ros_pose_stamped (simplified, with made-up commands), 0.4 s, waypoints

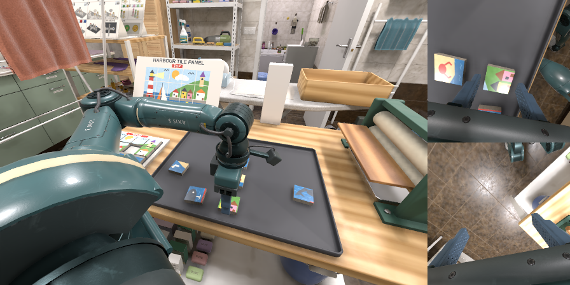R 380 -338 1098, 0 0 -100, 0 100 0, 110. L 313 263 835, 0 0 -100, -85 -52 0, 61. Base. Head 49 34. Camera 88 66 1199, 55 62 -56, 75 -66 0
right_pose: {position: {x: 0.3796, y: -0.3376, z: 1.0978}, orientation: {x: 0.001, y: 1.000, z: 0.000, w: 0.000}}
right_gripper: {position: 0.1100}
left_pose: {position: {x: 0.3128, y: 0.2625, z: 0.8351}, orientation: {x: 0.872, y: -0.489, z: 0.000, w: 0.001}}
left_gripper: {position: 0.0614}
base: {forward: 0.0000, left: 0.0000, turn_left: 0.000}
head: {pan: 0.848, tilt: 0.592}

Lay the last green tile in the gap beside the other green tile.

right_pose: {position: {x: 0.3797, y: -0.3377, z: 1.0978}, orientation: {x: 0.001, y: 1.000, z: 0.000, w: 0.000}}
left_pose: {position: {x: 0.3137, y: 0.2626, z: 0.8256}, orientation: {x: 0.873, y: -0.488, z: -0.001, w: 0.000}}
left_gripper: {position: 0.0538}
